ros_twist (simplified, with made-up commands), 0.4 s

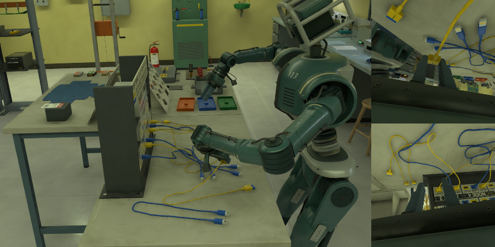R 419 -370 1057, 56 14 -82, -26 97 -1, 35. L 367 103 963, -40 -58 -71, 82 -58 1, 23. Base. Camera 481 1386 1615, 2 -93 -37, -100 0 -3

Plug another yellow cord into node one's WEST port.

right_twist: {linear: {x: 0.000, y: 0.000, z: 0.000}, angular: {x: 0.00, y: 0.00, z: 0.00}}
right_gripper: {position: 0.035}
left_twist: {linear: {x: 0.117, y: -0.002, z: 0.013}, angular: {x: -0.02, y: 0.01, z: 1.19}}
left_gripper: {position: 0.000}
cmd_vel: {linear: {x: 0.000, y: 0.000}, angular: {z: 0.000}}
